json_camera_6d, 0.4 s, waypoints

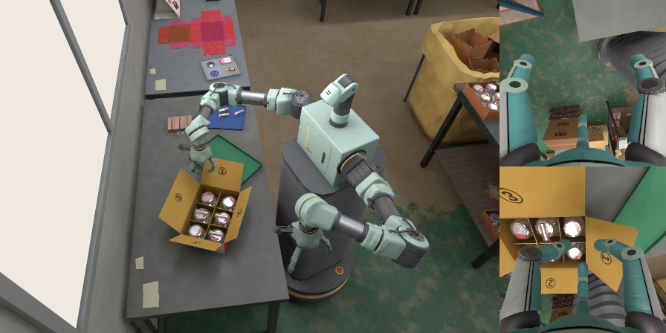R -206 9 1643, 0 62 78, 71 -55 44, 41, tips 0 -28 146, 25 14 147, -25 15 146. L 173 266 1197, 1 62 78, -45 -70 56, 142, tips 0 82 147, 71 -41 147, -71 -41 147. Base. Camera 2345, -1 -62 -78
{"right": {"position": [-0.206, 0.009, 1.643], "rotation": [-0.701, -0.557, 0.445, 0.713, -0.548, 0.438], "gripper": 0.041, "thumb": [0.000, -0.028, 0.146], "index": [0.025, 0.014, 0.147], "middle": [-0.025, 0.015, 0.146]}, "left": {"position": [0.173, 0.266, 1.197], "rotation": [-0.892, 0.359, -0.277, -0.453, -0.697, 0.555], "gripper": 0.142, "thumb": [0.000, 0.082, 0.147], "index": [0.071, -0.041, 0.147], "middle": [-0.071, -0.041, 0.147]}, "base": [0.000, 0.000, 0.000]}

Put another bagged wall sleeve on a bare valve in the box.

{"right": {"position": [-0.192, -0.109, 1.743], "rotation": [-0.278, -0.754, 0.595, 0.961, -0.221, 0.167], "gripper": 0.041, "thumb": [0.000, -0.028, 0.146], "index": [0.025, 0.015, 0.146], "middle": [-0.025, 0.015, 0.146]}, "left": {"position": [0.173, 0.265, 1.197], "rotation": [-0.892, 0.359, -0.276, -0.453, -0.697, 0.555], "gripper": 0.142, "thumb": [0.000, 0.082, 0.147], "index": [0.071, -0.041, 0.147], "middle": [-0.071, -0.041, 0.147]}, "base": [0.000, 0.000, 0.000]}
